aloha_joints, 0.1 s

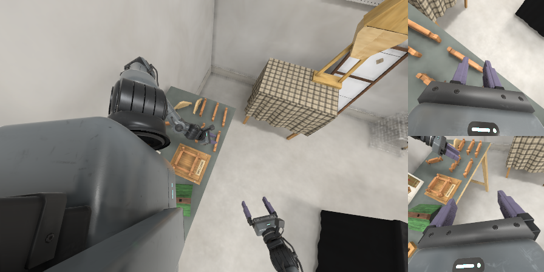R joints 37 42 -65 97 -49 9 -148, 395 -29 274, -8 81 -58, 100 6 -5, 94. L joints -35 61 -38 113 28 -28 -129, 266 351 145, 64 0 -77, 0 -100 0, 35. Torso joints 697. Base. Camera 166 56 984, 4 36 -93, 99 -11 0
[-0.603, 1.060, -0.672, 1.966, 0.490, -0.489, -2.249, 0.37, 0.644, 0.728, -1.133, 1.694, -0.855, 0.155, -2.580, 1.00, 0.697, 0.000, 0.000, 0.000]

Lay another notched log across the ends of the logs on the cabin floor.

[-0.605, 1.057, -0.663, 1.971, 0.497, -0.510, -2.236, 0.37, 0.645, 0.728, -1.133, 1.694, -0.855, 0.155, -2.580, 1.00, 0.697, 0.000, 0.000, 0.000]
